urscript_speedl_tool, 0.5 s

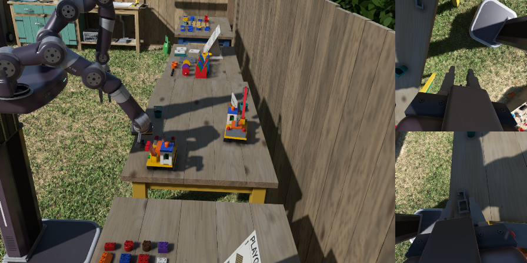R -237 809 1502, -10 70 71, 99 1 13, 39. L -441 696 1659, 0 100 0, -98 0 -21, 30. Base. Camera 1677, 2 46 89, 100 -4 0

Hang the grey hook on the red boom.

speedl(in_tool([-0.041, 0.001, 0.084, -0.01, 0.00, -0.01]), a=5) # right
rq_move(149) # right
speedl(in_tool([0.000, 0.000, 0.000, 0.00, 0.00, 0.00]), a=5) # left
rq_move(173) # left
set_base([0.000, 0.000, 0.000])
